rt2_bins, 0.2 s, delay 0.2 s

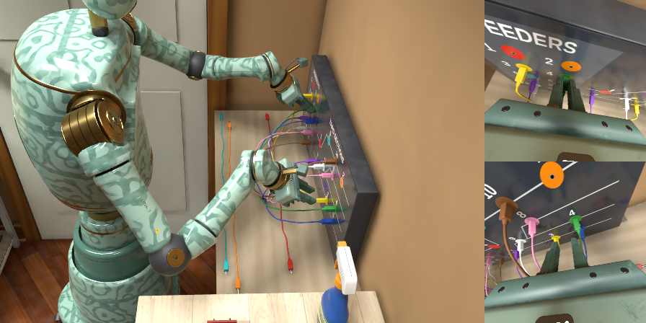R 576 -188 146, 76 10 -64, -7 -97 -24, 24. L 643 145 195, 72 -3 -69, -5 -100 -1, 11. Base. Camera 257 -1037 1026, 11 74 -66, 99 -12 4

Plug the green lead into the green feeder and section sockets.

0 131 136 114 155 120 126 200 128 128 128 128 128 128 255 128 128 128
